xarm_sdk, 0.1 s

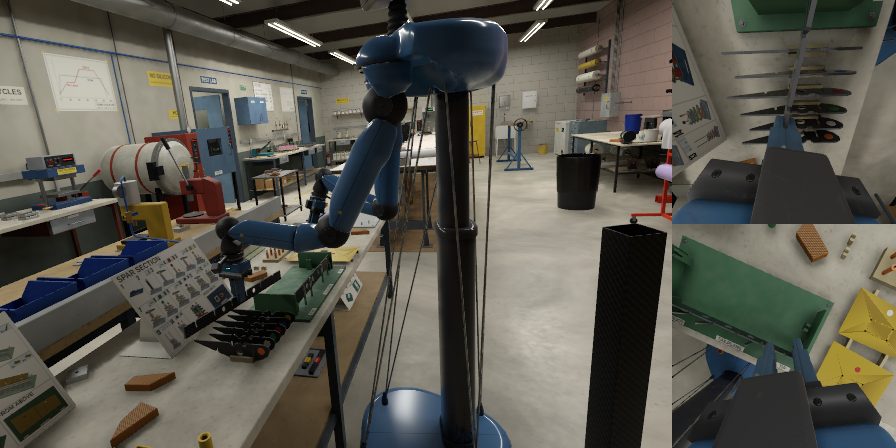R 423 -350 1002, 31 15 -94, 43 -90 0, 26. L 564 175 928, 0 1 -100, -93 36 0, 4. Base. Camera 77 1272 1434, 14 -96 -25, -99 -12 -9
right.set_servo_cartesian([423.4, -350.4, 1002.2, -179.9, -19.9, 25.4])
right.set_gripper_position(234)
left.set_servo_cartesian([564.3, 175.3, 927.6, 179.9, 0.3, -111.2])
left.set_gripper_position(34)
base.move(0.0, 0.0, 0.0)

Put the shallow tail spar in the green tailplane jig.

right.set_servo_cartesian([423.1, -349.8, 1002.5, -179.9, -19.9, 25.4])
left.set_servo_cartesian([564.0, 175.8, 927.9, 180.0, 0.3, -111.2])
left.set_gripper_position(0)
base.move(-13.0, -38.4, -2.4)
